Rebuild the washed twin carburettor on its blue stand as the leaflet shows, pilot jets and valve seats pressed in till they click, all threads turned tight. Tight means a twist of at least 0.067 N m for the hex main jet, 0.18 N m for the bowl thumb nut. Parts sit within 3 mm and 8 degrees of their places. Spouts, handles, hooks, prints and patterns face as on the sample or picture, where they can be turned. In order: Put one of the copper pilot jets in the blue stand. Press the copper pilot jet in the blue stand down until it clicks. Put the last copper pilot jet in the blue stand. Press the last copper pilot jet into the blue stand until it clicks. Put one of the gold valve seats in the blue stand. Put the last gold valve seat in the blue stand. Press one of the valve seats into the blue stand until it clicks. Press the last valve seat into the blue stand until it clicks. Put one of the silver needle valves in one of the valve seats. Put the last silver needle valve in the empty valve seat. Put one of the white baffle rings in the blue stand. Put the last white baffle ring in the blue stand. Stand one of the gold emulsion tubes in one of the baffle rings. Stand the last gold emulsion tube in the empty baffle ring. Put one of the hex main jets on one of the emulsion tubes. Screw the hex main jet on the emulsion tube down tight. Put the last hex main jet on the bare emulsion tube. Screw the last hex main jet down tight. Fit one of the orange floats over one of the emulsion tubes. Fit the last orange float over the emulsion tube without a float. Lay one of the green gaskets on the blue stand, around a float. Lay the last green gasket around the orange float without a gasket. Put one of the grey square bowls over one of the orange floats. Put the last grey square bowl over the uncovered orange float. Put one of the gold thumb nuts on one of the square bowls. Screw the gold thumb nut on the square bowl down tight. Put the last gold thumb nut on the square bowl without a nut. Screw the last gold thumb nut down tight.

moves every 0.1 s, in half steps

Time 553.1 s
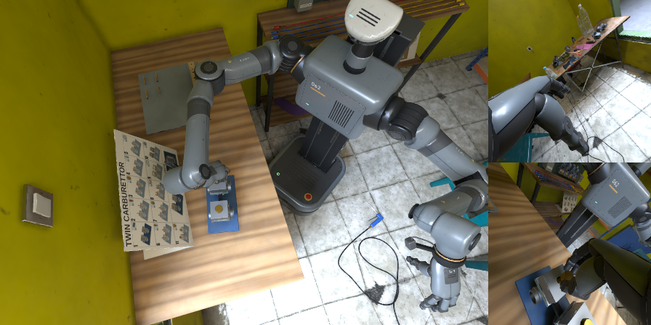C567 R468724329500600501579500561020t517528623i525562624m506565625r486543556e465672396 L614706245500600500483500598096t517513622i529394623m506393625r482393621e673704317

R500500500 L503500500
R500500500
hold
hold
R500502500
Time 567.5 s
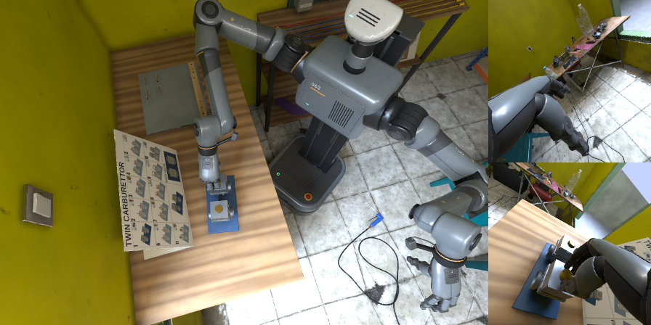C567 R468730329501600501496501400020t517528623i525566624m506564624r487542557e464650438 L614706245500600500483500598096t517513622i529394623m506393625r482393621e673704317

R500496497500580500500
R500496497500590500500e495498466
R502498496500598500500
R500500494503604500500e503484415
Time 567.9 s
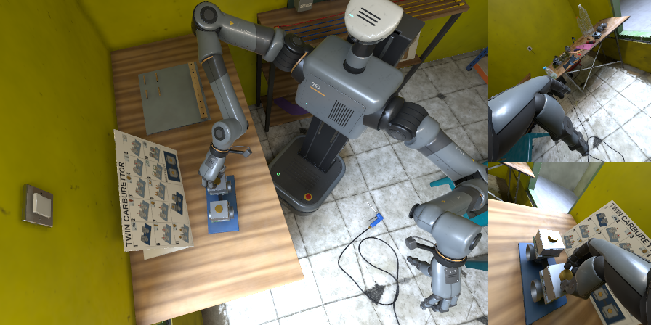C567 R468730329501600500431500427020t516528623i525566624m506564625r487542557e463650431 L614706245500600500483500598096t517513622i529394623m506393625r482393621e673704318

R499500496503608500500
R499500496501610501500
R497500497503610500500e523494396
R497500497503608500500
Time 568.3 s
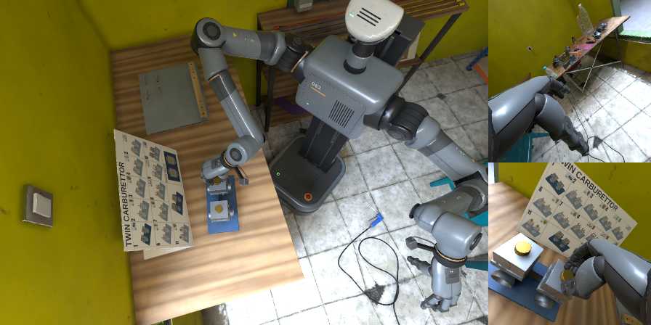C567 R468730329500600500400500499020t515527623i525565624m506563624r487542557e466648411 L615706245500600500483500598096t517513622i529394623m506393625r482393621e673704318

R497500497503598500500
R499500499503580500500e520508440
R499500499503546500500t505512497i500498499r500501499
R499500499501516499500
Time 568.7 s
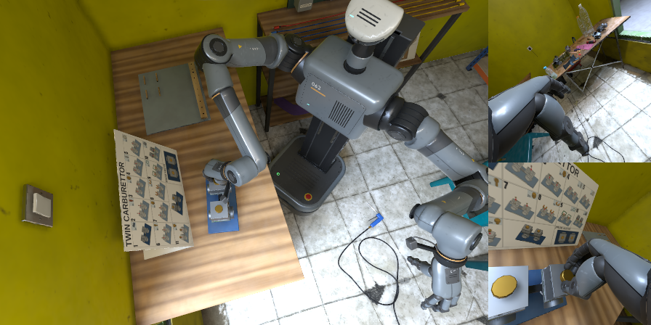C567 R468730328499600501415499553020t515528623i525565624m506564625r487542557e470649398 L615706245500600500483500598096t517513622i529394623m506393625r482393621e673704318

hold
hold
R496498498501498499500t503509499m500497499
R497496500503488500500t501503500i500499500m500499500
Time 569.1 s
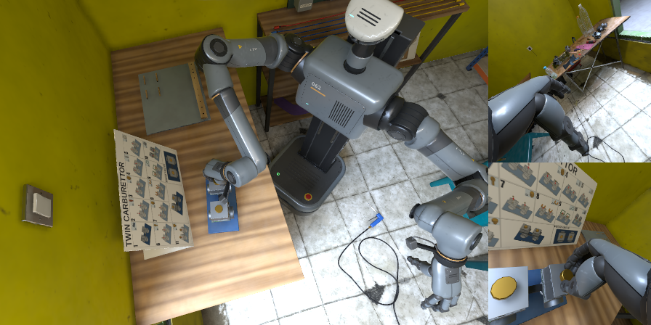C567 R468730329500600501416499554021t516528623i525566624m506564625r486543556e470649398 L615706245499600500483500598096t517513622i529394623m506393625r482393621e673704318

R499496499501458501500t500499500i500501500m500501500
R499498499501428499500i500502500m500501500
R499500501501406499500t500499499i500503500m500501499e478492573
R500502503500396500500t500499499i500501500m500501499
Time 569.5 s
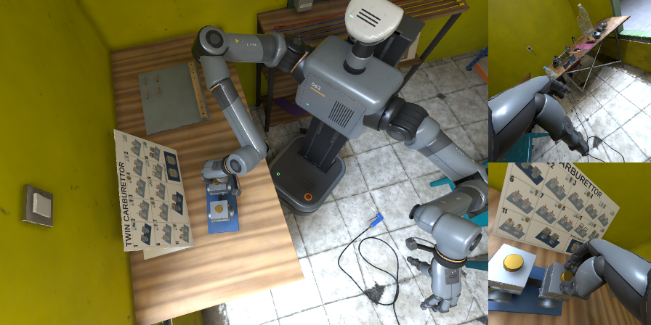C567 R467730328499600501400499508025t516525624i525568624m506566625r486543556e467648408 L614706245499600500483500598096t517513622i529394623m506393625r482393621e673704318

R503502503500392500500i500499500m500501500e477504601
R501502504500390500500
R500498503499392499500
R500496503497394497500m500501500r500499501e499512592
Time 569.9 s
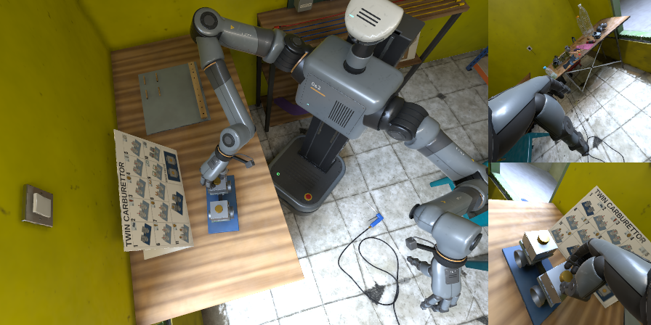C567 R468729328500600501426500433026t516525623i525567624m506567625r486543556e463650429 L614706245499600500483500598096t517513622i529394623m506393625r482393621e673704318

R498496504497402500500t500500501i500501500m500502500r500499504
R499498501497414500500r500499505e507492537
R499502501499422499500i500502501r500499505
R497500500500430500500t501500500r500499505
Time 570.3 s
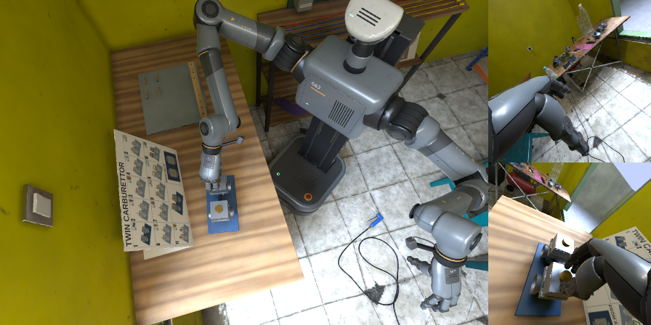C567 R468729329501600500484500401027t516525624i525568624m506569625r487541561e465649438 L614706245499600500483500598096t517513622i529394623m506393625r482393621e673704318

R496500501499438501500i500501500r500499505
R497498500499440501500e492518491
R499502501501434501500e480546491
R500504503503426503500r500500501e475562482
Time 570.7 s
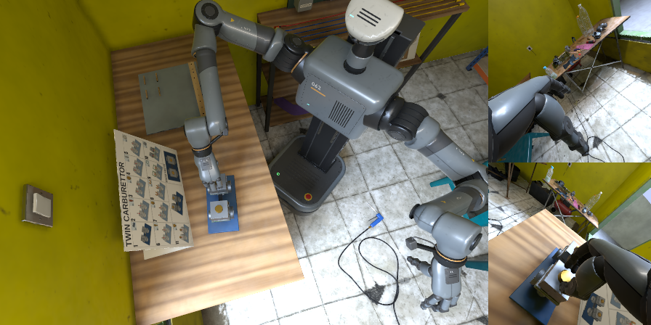C567 R468729329500600500525500403028t517525624i526569624m506569625r487540566e463653436 L615706245499600500483500598096t517513622i529394623m506393625r482393621e673704318

R500502503501420501500e477564470
R500502503501410501500
R503504503503396500500
R503504500503390500500
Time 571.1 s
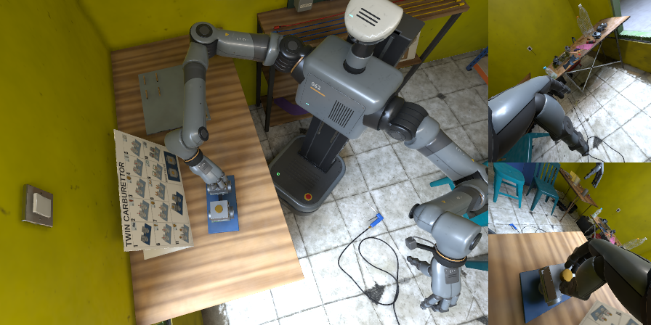C567 R468729329500600500584500446028t517525624i526569624m506569625r487540567e459665426 L614706245500600500483500598096t517513622i529394623m506393625r482393621e673704318

R501504499503388500500e507530397
R500502500501388501500
R499502501501392501500e524512403
R499504501503404503500
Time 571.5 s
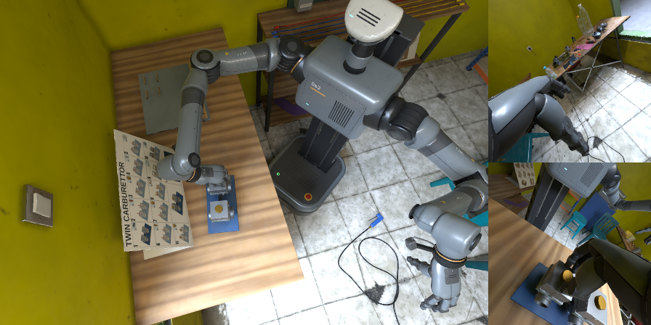C567 R468730329502600499597498525028t517525624i526569624m506569625r487540567e461670405 L614706245500600500483500598096t517513622i529394623m506393625r482393621e673704318

R497502500501418504500e525498436
R497500500503452503500
R499498501503482503500
hold
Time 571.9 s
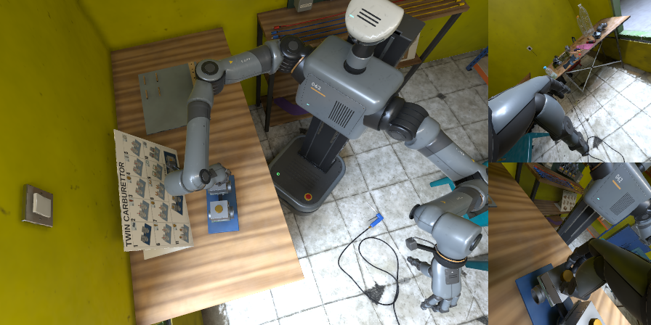C567 R468730329501600501579499561028t517524624i526569624m506569625r487540567e465670396 L615706245500600500483500598096t517513622i529394623m506393625r482393621e673704318

hold
R500500500
hold
R500500500500502500500t500505500i500496500m500495500
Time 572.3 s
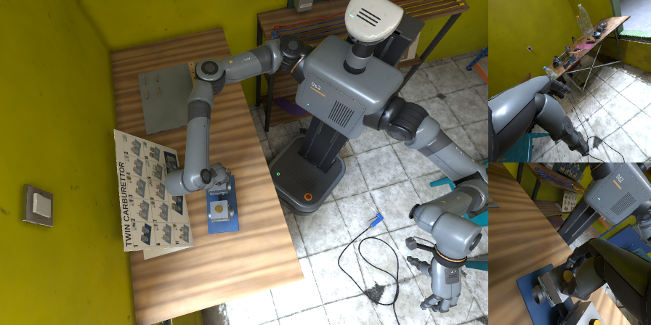C567 R467730329500600501579499561028t517524624i526569624m506569625r487540567e465670396 L614706245500600500483500598096t517513622i529394623m506393625r482393621e673704318

R501500501500506500500
R501502501500524500500t500502500i500496500m500495500
R501502501500554500500t500499500i500496501m500500499
R501500501500582500500i500496500e478490562
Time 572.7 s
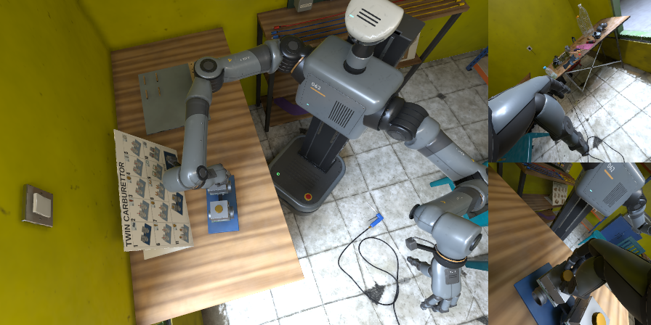C567 R468730329500600501590499543023t517525624i525565625m506565625r487540567e463670400 L614707245499600500483500598096t517513622i529394623m506393625r482393621e673704318

R501498501500600500500t500503499i500500499m500498499
R501498501497606500500t501508499i500499499m500496500r500500499e479478594
R500500500497610500500t501511498i500497499m500494499r500500497
R499498499499612499500t501511498i500495499m500493498
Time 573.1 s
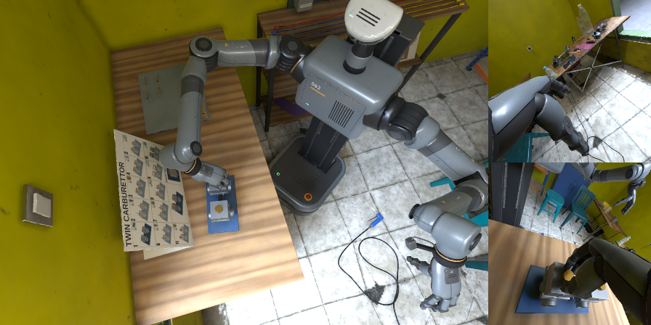C567 R468730329499600501594501467021t517527624i525565625m506565625r487540565e459666419 L614706245500600500483500598096t517513622i529394623m506393625r482393621e673704318

R497496497497610497500i500494498r500500497e506462594
R496494498496602498500m500492497r500500497
R496494498497586500500r500500497e517450553
R496494496497572500500r500500497e522440529
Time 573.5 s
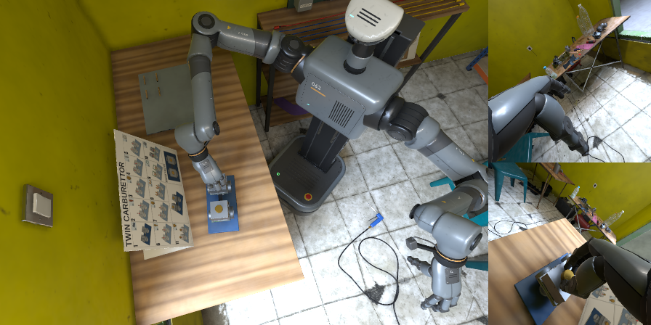C567 R469730329501600501546501411020t517528624i525565624m506565625r487541561e461657435 L615706245499600500483500598096t517513622i529394623m506393625r482393621e673704318

R496494496497566500500
R496492498497564500500r500501497e515468516
R496494498497560500500e510480513
R499494499500560500500
